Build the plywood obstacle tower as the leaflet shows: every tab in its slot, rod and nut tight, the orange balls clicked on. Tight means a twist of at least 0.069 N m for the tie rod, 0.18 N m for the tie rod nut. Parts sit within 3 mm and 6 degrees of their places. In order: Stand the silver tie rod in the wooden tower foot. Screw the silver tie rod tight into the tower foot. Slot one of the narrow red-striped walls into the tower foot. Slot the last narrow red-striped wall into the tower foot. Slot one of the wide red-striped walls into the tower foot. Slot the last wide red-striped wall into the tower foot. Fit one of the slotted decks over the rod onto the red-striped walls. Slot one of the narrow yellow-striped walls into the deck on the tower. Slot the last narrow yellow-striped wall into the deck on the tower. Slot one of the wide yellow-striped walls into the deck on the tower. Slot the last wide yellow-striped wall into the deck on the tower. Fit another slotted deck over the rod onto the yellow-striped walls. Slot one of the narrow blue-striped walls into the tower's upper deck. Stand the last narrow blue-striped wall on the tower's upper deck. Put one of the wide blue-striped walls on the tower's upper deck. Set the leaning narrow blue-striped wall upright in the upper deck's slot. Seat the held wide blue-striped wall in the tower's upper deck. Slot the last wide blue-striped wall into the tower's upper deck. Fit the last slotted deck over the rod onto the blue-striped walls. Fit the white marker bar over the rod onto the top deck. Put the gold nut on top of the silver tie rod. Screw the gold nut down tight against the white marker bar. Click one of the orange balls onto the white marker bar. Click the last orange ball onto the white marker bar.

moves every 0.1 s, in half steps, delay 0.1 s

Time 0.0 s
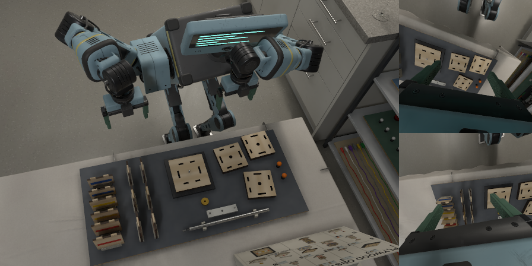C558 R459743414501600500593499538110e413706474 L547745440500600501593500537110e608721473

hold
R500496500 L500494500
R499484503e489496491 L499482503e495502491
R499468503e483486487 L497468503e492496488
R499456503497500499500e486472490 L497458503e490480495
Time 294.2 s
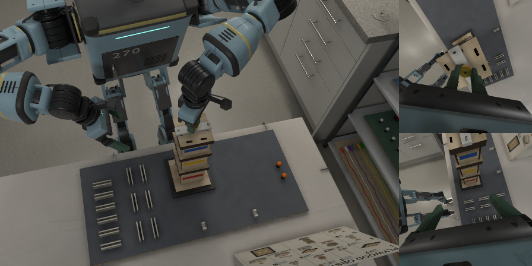C558 R459726392555582515525501403110e353679395 L511723399501600501446502416025e560648453

L499500503503610501500
L498500501503610501500e515526493
L498500501503612501500
L498500501503610501500
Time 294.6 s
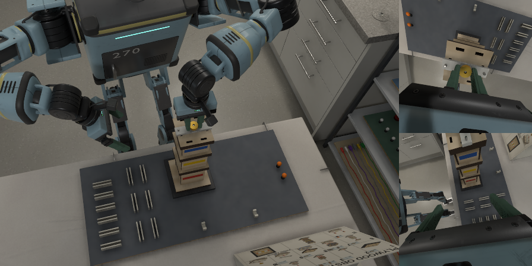C558 R459726392555582515525501403110e353679395 L511723399501600501401501483025e564655451

L498500501503610501500
L498500501501610502500e508524493
L498500501501610502500
L498500501501610502500
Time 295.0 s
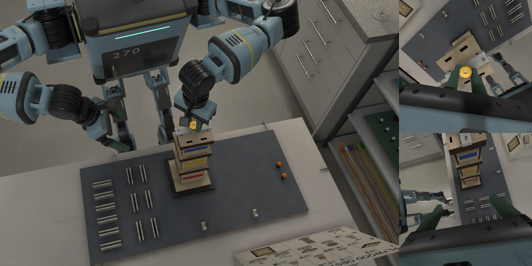C558 R459726392555582515525501403110e353679395 L511723399501600501421500562025e566661450

L498500501503610501500
L498500501503612501500e507520496
L498500501503612501500
L497500503503612501500
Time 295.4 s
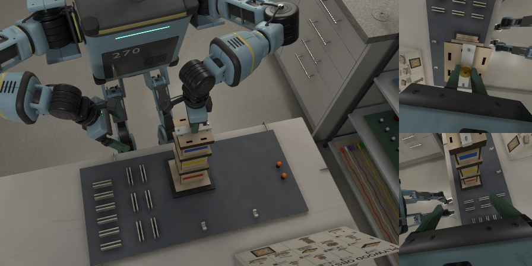C558 R459726392555582515525501403110e353679395 L511723399500600500493500600025e568666449

L498500501503610503500
L498500501503608503500e503518495
L496500501503606501500e500500500
L496500501501606502500
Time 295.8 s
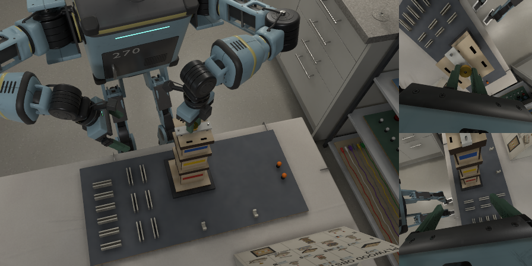C558 R459726392555582515525501403110e353679395 L511723399499600501568500573025e569671448

L498500501501610502500
L498500501503612501500
L496500501501608502500e498512494
L496500501501578502500
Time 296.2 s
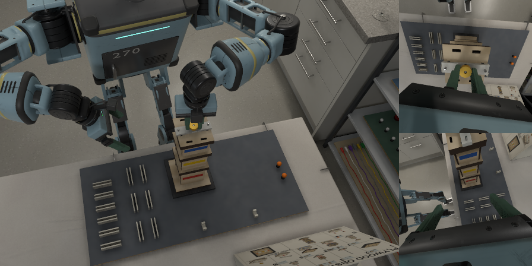C558 R459726392555582515525501403110e353679395 L511723399500600502600500500025e570673447

L496500501500534500500
hold
hold
L498500501500500500500
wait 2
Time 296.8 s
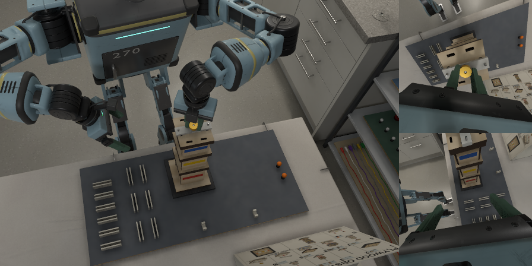C558 R459726392555582515525501403110e353679395 L511723399500600502597501475025e570674447

hold
L500500500500500500500
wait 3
L498500501500454500510
L496500501500408500500
L496500501500394500500e500482506
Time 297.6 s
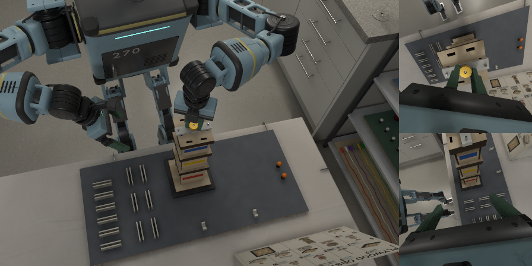C558 R459726392555582515525501403110e353679395 L511723399500600502599501487027e570674447

L500500500500392500500
L502500499499390498500
L500502500499390498500e497480505
L500500500500390500500
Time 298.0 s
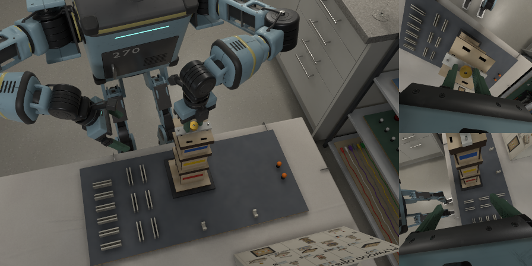C558 R458726392555582515525501403110e353679395 L511723399499600502577499564035e569670447

L500498500500388500500
L502496499499388498500e494472508
L502502499499390498500
L499500498497390499500
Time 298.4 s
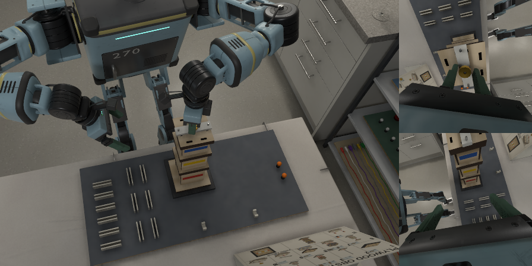C558 R459726392555582515525501403110e353679395 L511723399500600502504498600035e568665449

L500502500500390500500e494478506
L500498500500390500500
L500498500499388498500
L500500500499390498500e485472505
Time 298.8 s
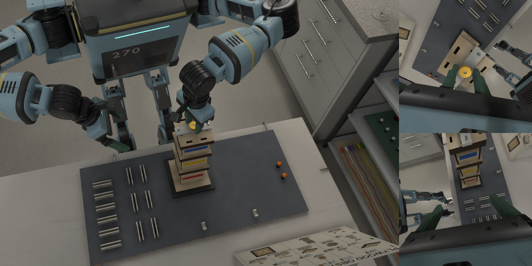C558 R459726392555582515525501403110e353679395 L511723399500600502429499570035e566660450

L500500500499390498500
L500500500499390498500
L500498500497390499500e486470509
L503500501497388499500
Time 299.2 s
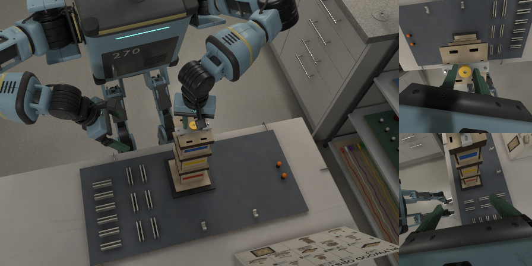C558 R458726392555582515525501403110e353679395 L511723399501600502400501495035e563655451

L500498500500390500500
L500500500500392500500e477470508
L500500500499390498500
L500500500499390498500
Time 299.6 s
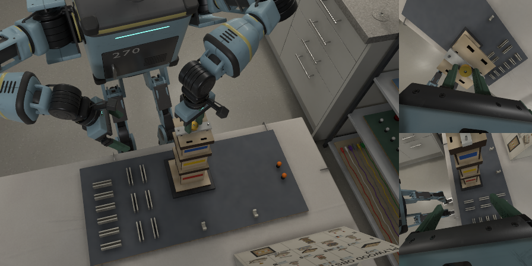C558 R459726392555582515525501403110e353679395 L511723399500600502437502423035e559648453

L500498500497390499500
L502500499499390498500
L502500499500390500500e465466510
L500500500498396501500
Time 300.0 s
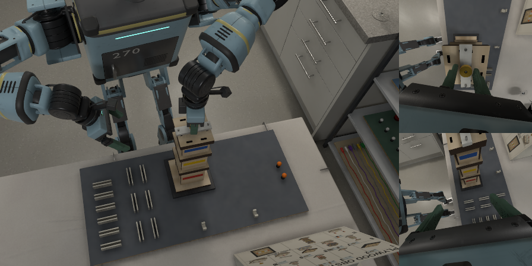C558 R459726392555582515525501403110e353679395 L511723399500600502515502401035e554642455

L498498501499402498465e458466512
L501500502500458500500e472480505
L500500500500542500500e520514496
L498500501501594502500e560550484
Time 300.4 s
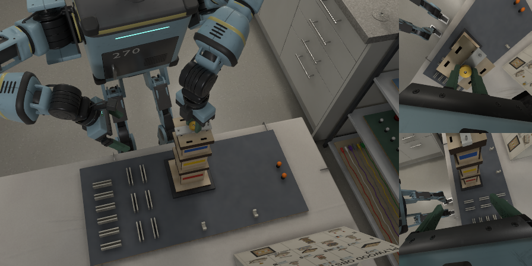C558 R458726392555582515525501403110e353679395 L511723399500600502569502427026e546635457

L500500500501610502500
L498500501503612501500
L498500501503612501500
L498500501503612501500
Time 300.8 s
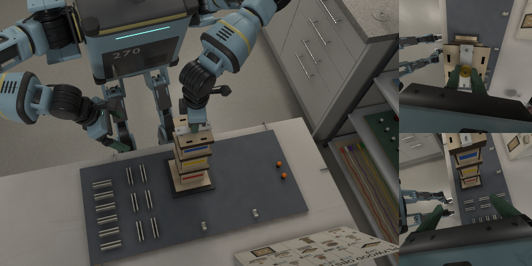C558 R459726392555582515525501403110e353679395 L511723399501600502500502400025e556644454

L498500501503612501500
L499500503503610501500
L499500503503610501500
L499500503503610501500
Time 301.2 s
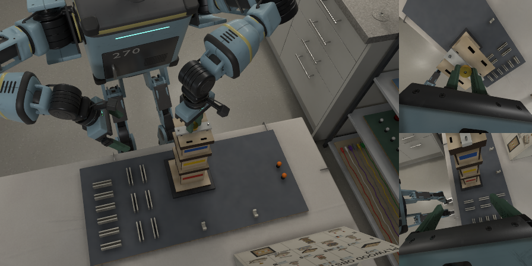C558 R459726392555582515525501403110e353679395 L511723399501600501425502433025e562652452

L498500501503610501500
L499500503503610501500e511522494
L499500503503610501500
L498500501503612501500
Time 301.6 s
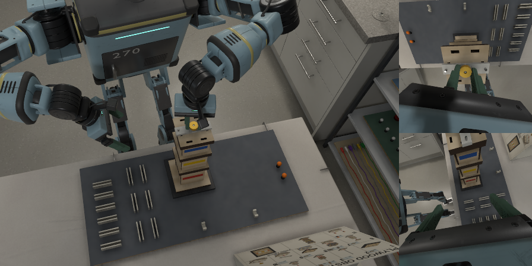C558 R459726392555582515525501403110e353679395 L511723399501600501401501510025e565658450

L499500503503612501500
L499500503503610501500
L498500501503610501500e508518497
L498500501503610501500
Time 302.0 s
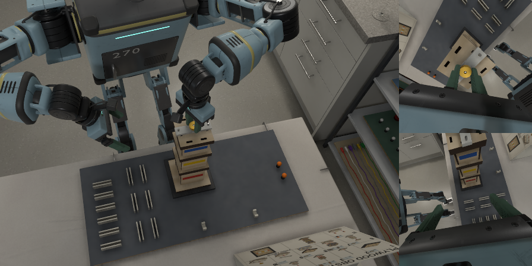C558 R459726392555582515525501403110e353679395 L511723399501600501441500581025e567664449

L499500503503610503500
L499500503503612503500
L498500501503612501500
L498500501503610501500e500516494
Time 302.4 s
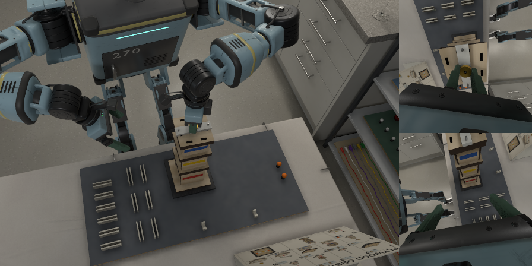C558 R459726392555582515525501403110e353679395 L511723399500600501520499598025e569668448

L498500501503606501500e499504498
L498500501501606502500
L498500501501608502500e501510497
L498500501501610502500
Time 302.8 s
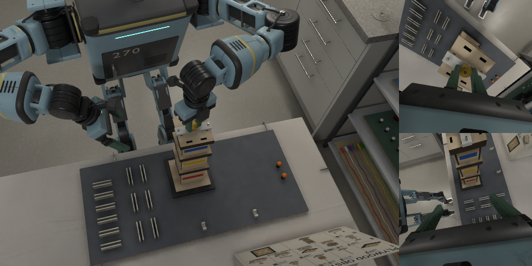C558 R459726392555582515525501403110e353679395 L511723399500600501585500553025e569671447

L498500501501612502500
L498500501503586501500
L496500501503542501500
hold
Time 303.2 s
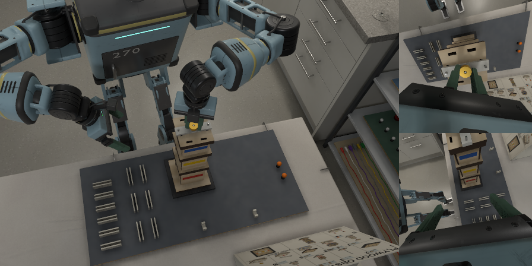C558 R459726392555582515525501403110e353679395 L511723399500600502598501479025e570674446

hold
L500500500500500500500
hold
hold
hold
